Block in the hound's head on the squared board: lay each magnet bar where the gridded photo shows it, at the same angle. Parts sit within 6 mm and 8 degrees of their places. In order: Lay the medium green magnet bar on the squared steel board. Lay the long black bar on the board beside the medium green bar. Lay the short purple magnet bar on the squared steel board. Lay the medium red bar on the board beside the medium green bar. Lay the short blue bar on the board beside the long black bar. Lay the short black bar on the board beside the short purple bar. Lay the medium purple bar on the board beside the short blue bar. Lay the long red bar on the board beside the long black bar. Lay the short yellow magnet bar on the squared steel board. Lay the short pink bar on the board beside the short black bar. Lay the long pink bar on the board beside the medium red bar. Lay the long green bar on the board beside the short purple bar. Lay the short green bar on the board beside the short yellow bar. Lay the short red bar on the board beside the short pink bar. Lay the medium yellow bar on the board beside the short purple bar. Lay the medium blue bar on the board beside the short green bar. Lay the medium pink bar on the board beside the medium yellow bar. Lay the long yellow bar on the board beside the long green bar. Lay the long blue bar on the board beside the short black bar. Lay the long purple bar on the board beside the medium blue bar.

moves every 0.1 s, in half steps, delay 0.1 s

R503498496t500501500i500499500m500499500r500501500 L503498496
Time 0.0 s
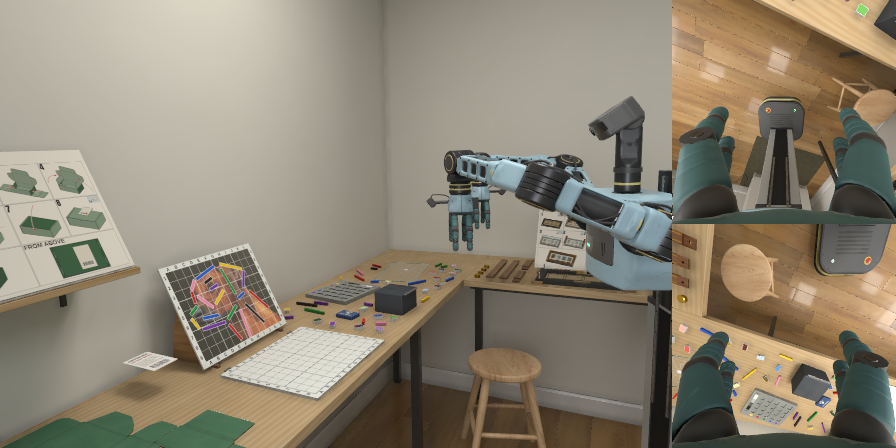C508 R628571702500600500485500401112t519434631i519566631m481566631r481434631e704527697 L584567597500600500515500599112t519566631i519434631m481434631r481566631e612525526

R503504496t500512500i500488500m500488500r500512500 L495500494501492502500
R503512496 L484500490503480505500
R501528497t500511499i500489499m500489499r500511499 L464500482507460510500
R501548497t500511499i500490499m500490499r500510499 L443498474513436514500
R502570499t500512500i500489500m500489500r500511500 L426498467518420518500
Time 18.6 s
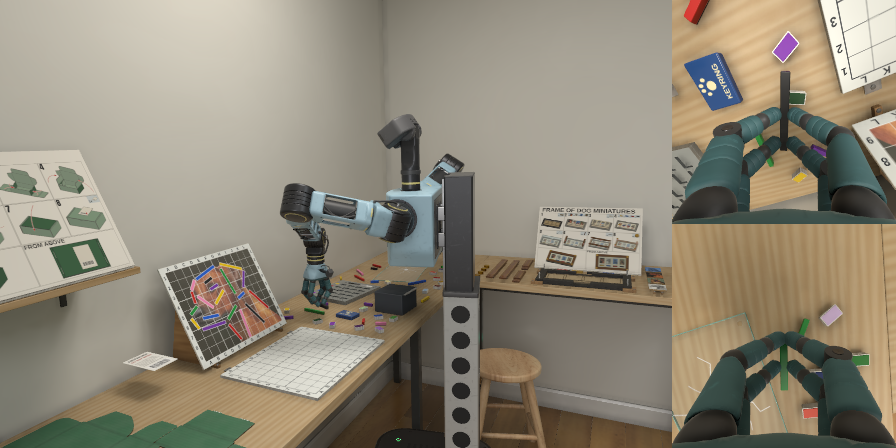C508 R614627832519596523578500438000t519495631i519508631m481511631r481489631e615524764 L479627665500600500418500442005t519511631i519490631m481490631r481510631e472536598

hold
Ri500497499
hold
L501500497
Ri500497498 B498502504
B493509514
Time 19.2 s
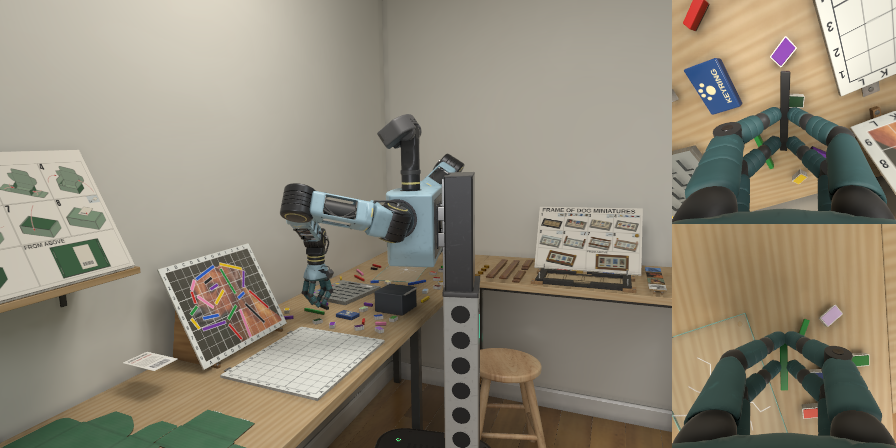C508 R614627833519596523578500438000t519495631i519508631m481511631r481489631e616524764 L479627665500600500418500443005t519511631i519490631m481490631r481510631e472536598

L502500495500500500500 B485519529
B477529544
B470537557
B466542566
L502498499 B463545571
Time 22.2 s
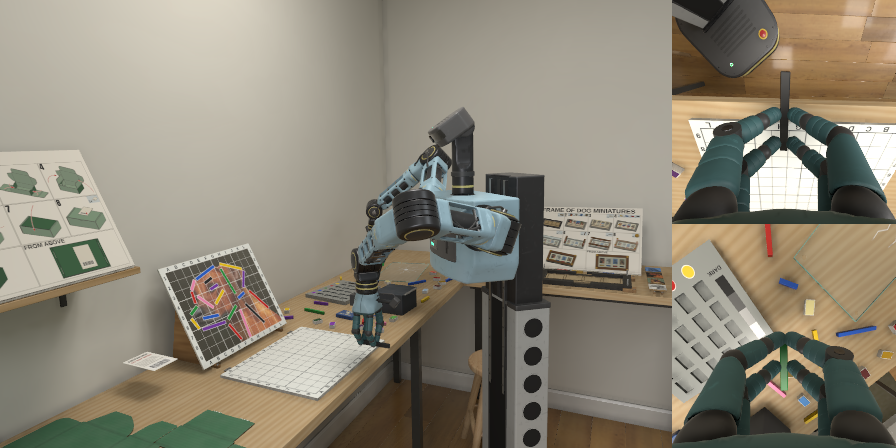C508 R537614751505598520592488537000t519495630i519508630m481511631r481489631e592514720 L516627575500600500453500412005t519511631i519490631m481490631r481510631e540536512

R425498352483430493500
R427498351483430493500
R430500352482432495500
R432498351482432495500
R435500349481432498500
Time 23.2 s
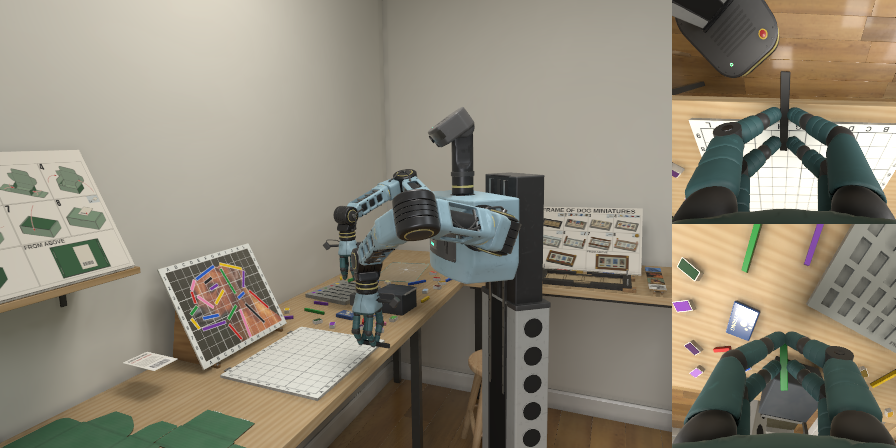C508 R507613688503600501515499599000t519495630i519508630m481511631r481489631e564539732 L516627575500600500453500412005t519511631i519490631m481490631r481510631e540536512

R450500344483434506500e376704434
R451498341484432508500e376658405
R457496339487432509500e384610394
R459496338487430511500i500496499e389564392
R461498339486432511500
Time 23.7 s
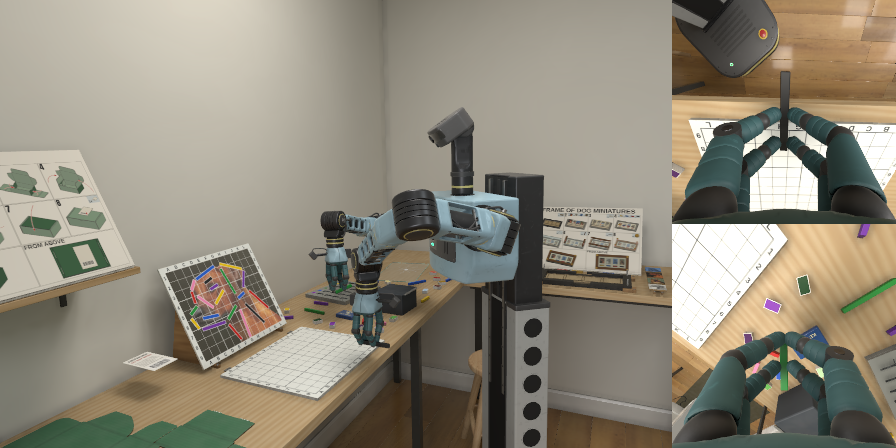C508 R496613655502600491465510593000t519495630i519508630m481511631r481489631e538577720 L516627575500600500453500412005t519511631i519490631m481490631r481510631e540536512

R464498340486432513500
R467502340486432513500
R468506340486432516500
R472516338486432516500
R474526337485434519500
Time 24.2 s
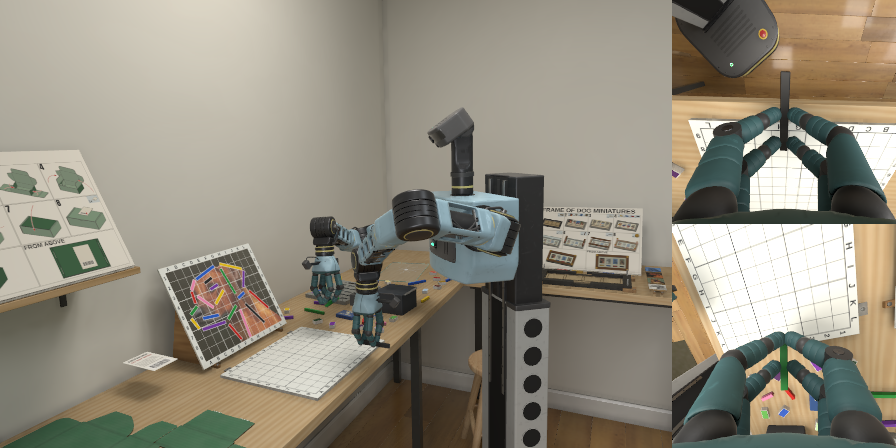C508 R487613621501598483424512563000t519495630i519508631m481511631r481489631e519584695 L516627575500600500453500412005t519511631i519490631m481490631r481510631e540536512

R476538338485434519500
R478546341485436520500
R483556359486442518500
R487562382488452517500
R492568419491468513500e510518435
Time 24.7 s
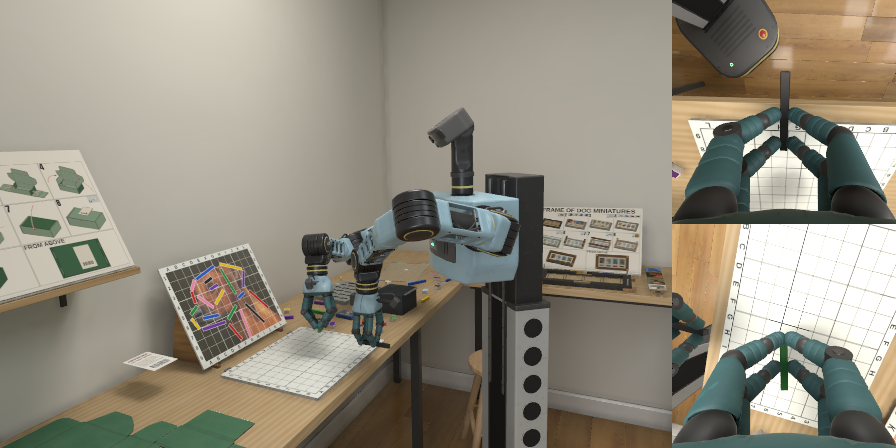C508 R482621586500597474402506519000t519495630i519508631m481511631r481489631e513584669 L516627574500600500453500412005t519511631i519490631m481490631r481510631e540535512

R496568455494482510500
R498550483495492504500i500497499 Li500509496m500509496r500492497
hold
hold
hold
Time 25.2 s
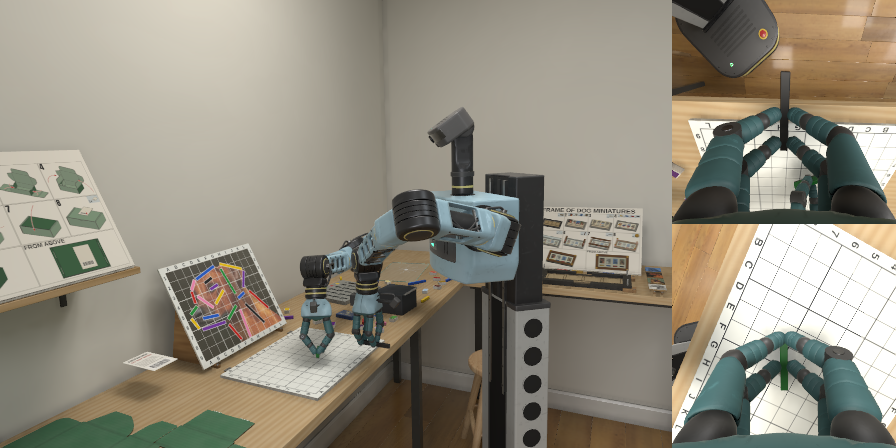C508 R481633575499596470400501504000t519495630i519508631m481511631r481489631e514587660 L516627574500600500453500412004t519511631i519490631m481490631r481510631e540535512

hold
R501500502
hold
R502504504
R502510508501500502500
R502516508
R501520506
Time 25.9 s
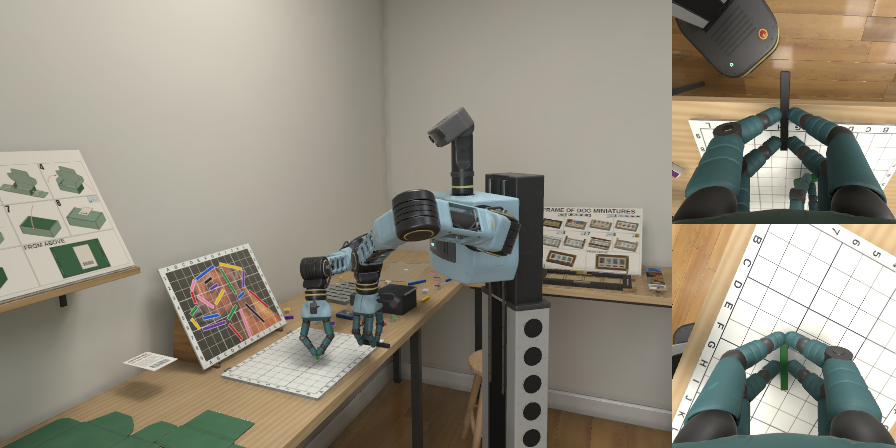C508 R481634576499595470400500504000t519495630i519508631m481511631r481489631e515587661 L516627574500600500453500412004t519511631i519490631m481490631r481511631e540535512

R500520504
R502520504
R501514502
hold
hold
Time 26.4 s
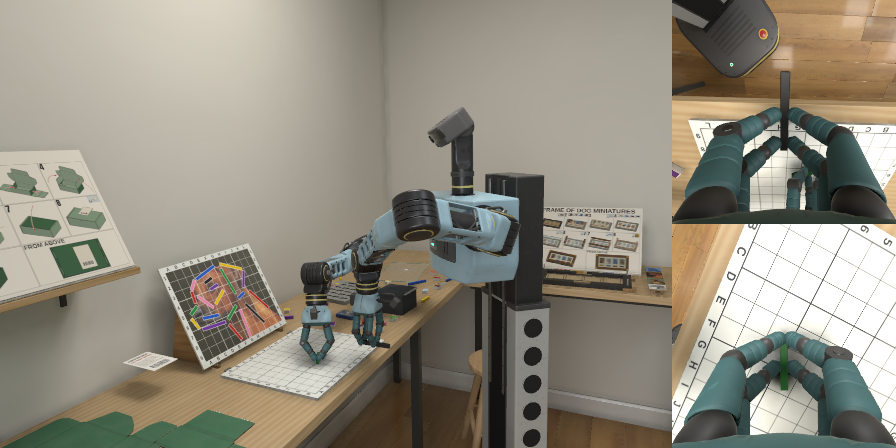C508 R481637576499595470400500504000t519495630i519508631m481510631r481489631e515589661 L516627574500600500453500412004t519511631i519490631m481490631r481511631e540535512

hold
R501504502
Rt500497500i500501499m500498499r500502499
R501502502t500490500i500508500m500505499r500495499
R501498502t500486501i500512501m500510500r500491500
R501486502i500511501m500510501r500490501
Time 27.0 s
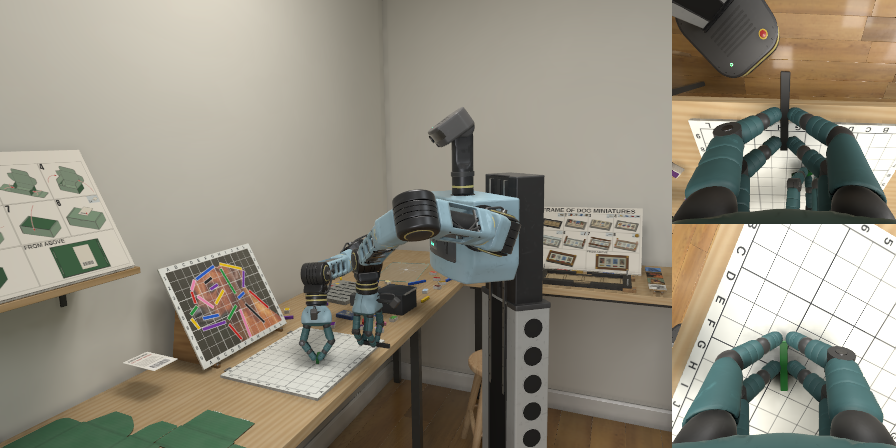C508 R481638576499596471400500504007t519489631i519512630m481512630r481488630e515589661 L516627574500600500453500412004t519511631i519490631m481490631r481511631e540536512

R502470504500500500500m500510501r500491501 L501498502500502500500
R500460522502500499500t500497500m500505500r500496500 L500498504500510500500
R498458550506500499500m500501500r500499500 L499498507500524500500
R492462593511500499500 L494500514500546500500
R486468631515500499500e498488588 L489500519500568500500
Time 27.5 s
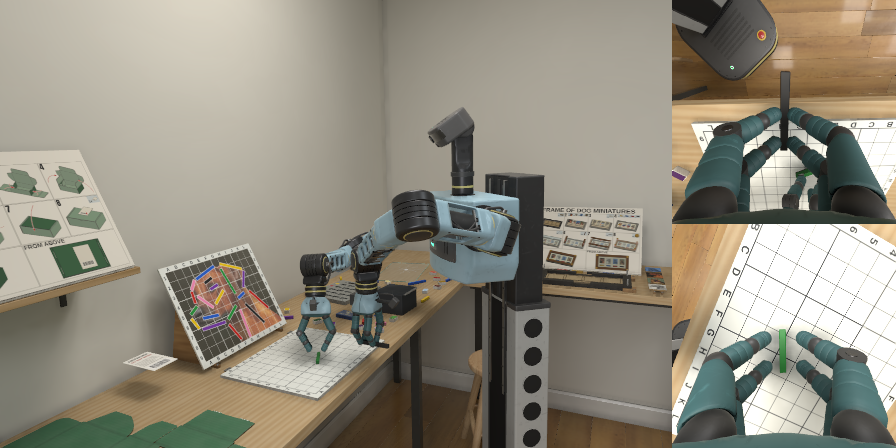C508 R480631581499596472400500504025t519479631i519520631m481522631r481479631e514587664 L515627575500600500446500416004t519511631i519490631m481490631r481511631e540536512

R485478656519500497500e507490601 L486500522500582500500
R483488666521500497500 L485498525500588500500
R484494668521500498500 L487498524501588502500
R484498668521500498500 L487498524501588502500
R486498667521500498500 L486500522501590502500
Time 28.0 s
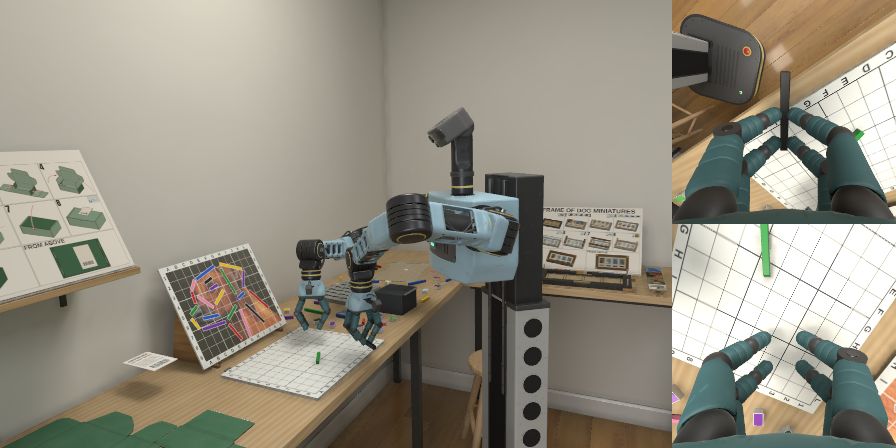C508 R476628614499599485400500504025t519479631i519520631m481521631r481479631e516584685 L512627580500600500408500462004t519511631i519490631m481490631r481511631e537538516

R486498663521500497500 L486500522500590500500
R487498647519500497500 L486500522500590500500
R488500626517500498500 L487498524500590500500e487504524
R492500588 L486498522501590502500
R497502553508500498500 L486498522501590502500
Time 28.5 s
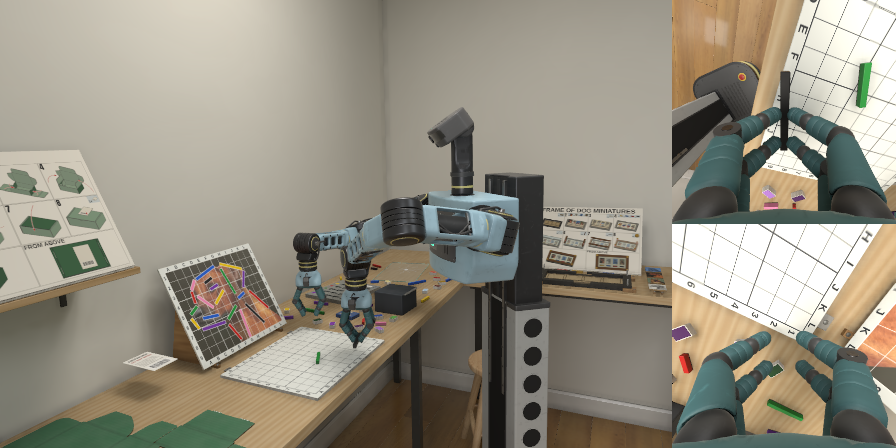C508 R473628646500600497400500504025t519479631i519520631m481521631r481479631e522578704 L509627585501600500404501527004t519511631i519490631m481490631r481511631e534540520

R500500522 L485500520501588502500
L486500522500588500500
L486500522500588500500
L486500522501590502500
L488504521501590502500
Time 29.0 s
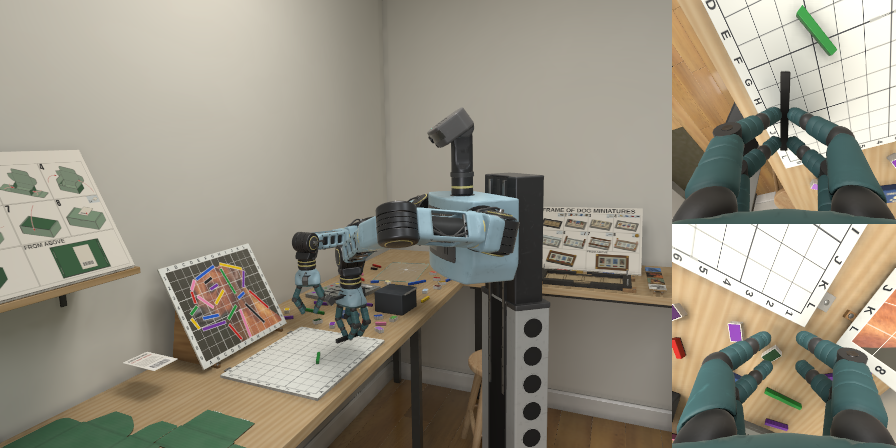C508 R472628650501600500400501504025t519479631i519520631m481521631r481479631e524577707 L505627590501600500441501581004t519511631i519490631m481490631r481511631e532542524

L487508520501586502500
L489516519500576500500
L492524515500562500500
L495532509500542500500
L498538505501524502500
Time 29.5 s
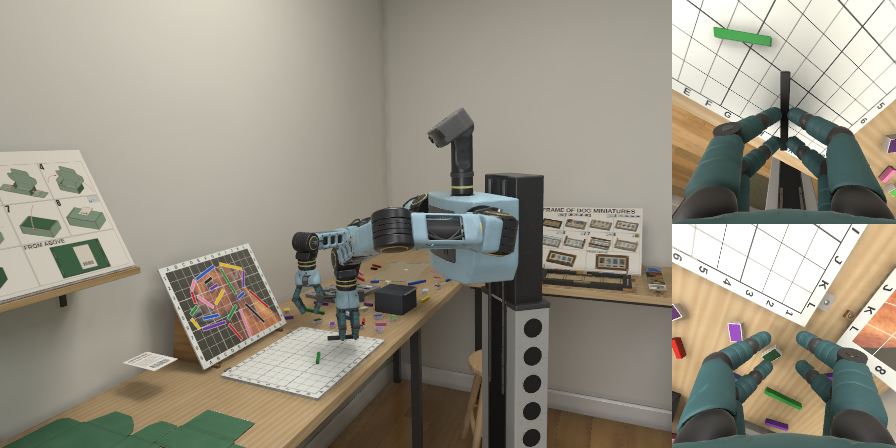C508 R472628650501600500400501504025t519479631i519520631m481521631r481479631e524577707 L503631594500600499494501600004t519511631i519490631m481490631r481511631e529546528

L500538500e495518512
L502536499e495516509
Re501504497 L502530499e497512508
L502522499
hold
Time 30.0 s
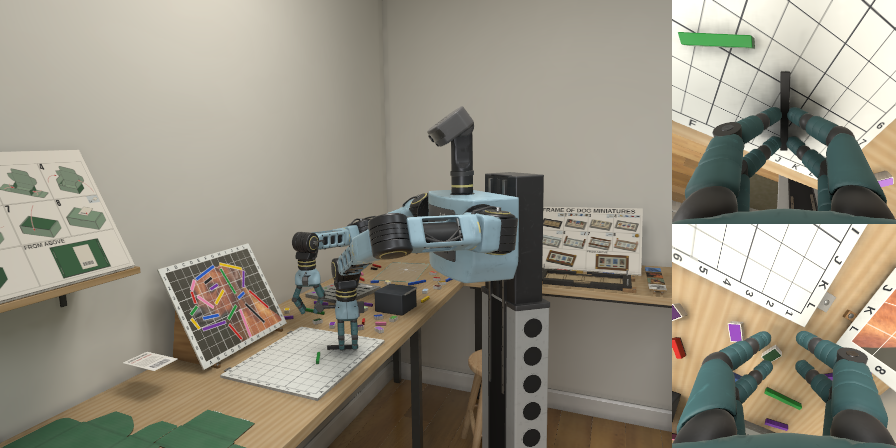C508 R472628650501600500400501504025t519479631i519520631m481521631r481479631e524577707 L502638595500600500501500600004t519511631i519490631m481490631r481511631e528549531

R502498499
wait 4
R501500502
hold
hold
R502498499
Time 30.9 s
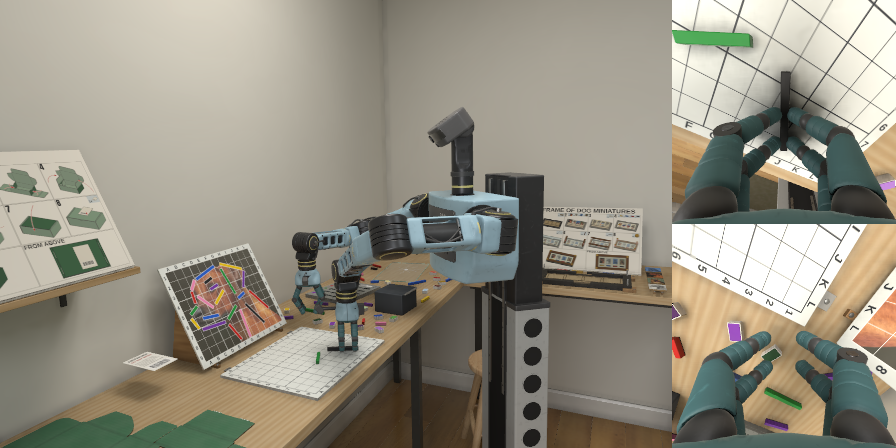C508 R472628651501600500400501504025t519479631i519520631m481521631r481479631e524578707 L502639595500600500501500600004t519511631i519490631m481490631r481510631e528550531

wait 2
Lt500498499i500504498m500504498r500496498
L504500498t500499500i500499500m500499500r500499500
Lt500502500i500498500m500498500r500502500
L504496498t500504500i500496500m500496500r500504500
L503484496t500510500i500491500m500491500r500510500
L504470500i500491500m500491500r500510500
L512458512t500505500i500494500m500494500r500506500
L523456529m500498500
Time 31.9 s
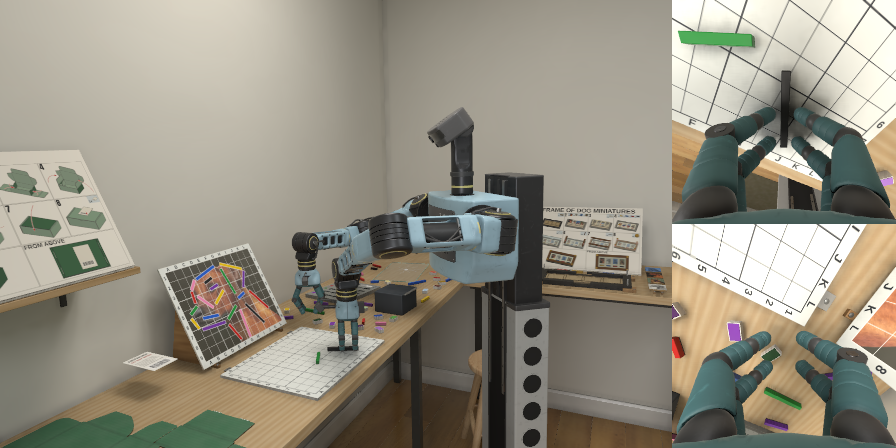C508 R472628651501600500400501504025t519479631i519520631m481521631r481479631e524578707 L502637595500600500500500600021t519519631i519482631m481482631r481518631e528549530

L539460548501502497500
L546466558
L540474550
L527482533500500500500
L514490515
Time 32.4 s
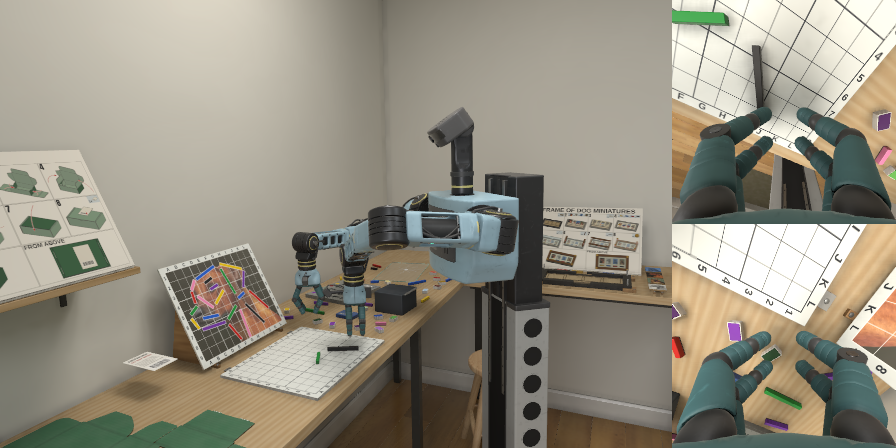C508 R472628651501600500400501504025t519479631i519520631m481521631r481479631e524578707 L509629604500600500501500600025t519521631i519480631m481479631r481520631e528545535

L507494505
hold
hold
hold
B501498496
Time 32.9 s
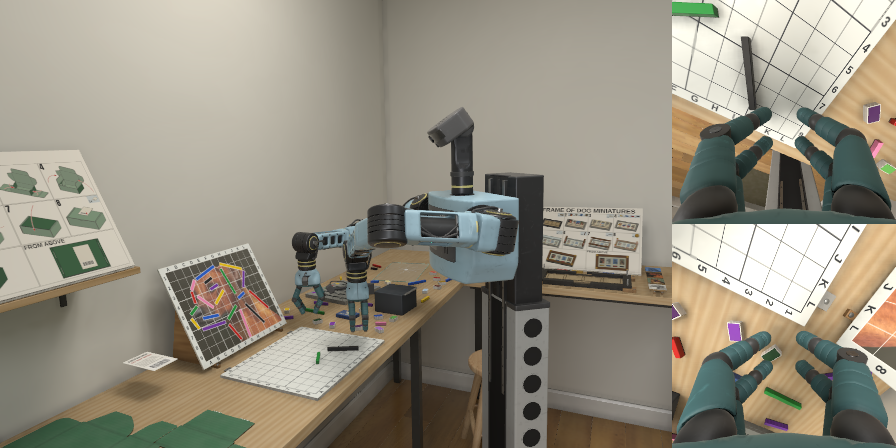C508 R472628651501600500400501504025t519479631i519520631m481521631r481479631e524578707 L511628606500600500501500600025t519521631i519480631m481479631r481520631e527545537

B502492486
B505485471
B507477456
B508471444
B509466435
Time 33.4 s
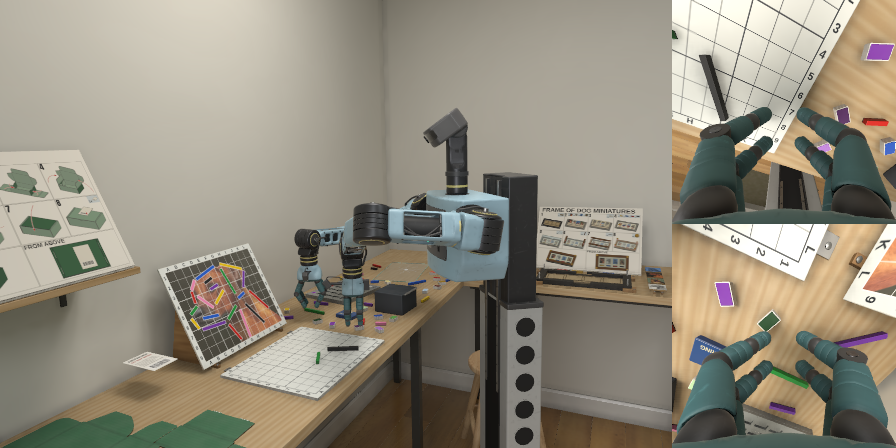C508 R474628670501600500401501514025t519479631i519520631m481521631r481479631e529578718 L507628621500600501511499599025t519521631i519480631m481479631r481520631e519545548

B510463429
B510462427
B509463429
B509466434
B508471443
